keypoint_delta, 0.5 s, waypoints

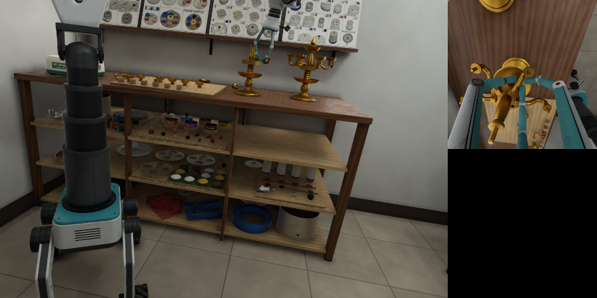R 200 24 1519, -12 99 9, -60 0 -80, 15, tips 0 -22 199, 9 5 199, -9 5 199. Base. Camera 1016, 3 33 94, 100 -10 0

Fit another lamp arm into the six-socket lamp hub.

R500500500519500524482500475t500491501i516509501m484509501 B500500500
